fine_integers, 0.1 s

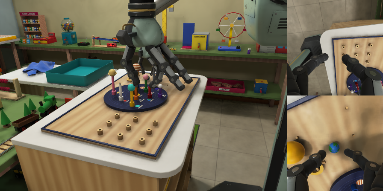R 563 -316 56, -4 1 -100, -91 41 4, 37, tips 0 -28 145, 23 102 129, 0 27 147, -23 103 129. L 406 360 252, 0 0 -100, 96 -28 0, 27, tips 0 23 145, 23 -103 129, 0 -22 146, -23 -103 129. Base. Camera 276 857 435, 24 -89 -40, -97 -25 -3
56336,-31605,5553,16889,-26223,-483,3707,0,-2812,14503,2303,10229,12929,0,2665,14677,-2303,10271,12913,40635,35984,25249,-25163,-18791,7,2726,0,2327,14460,2303,-10258,12925,0,-2169,14638,-2303,-10270,12901,0,0,0

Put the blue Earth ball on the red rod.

56397,-31605,4008,16899,-26232,-475,3692,0,-2820,14491,2303,10245,12944,0,2698,14670,-2303,10241,12934,40661,35957,25249,-25160,-18790,6,2808,0,2315,14436,2303,-10266,12897,0,-2202,14636,-2303,-10262,12909,-13,-7,-2
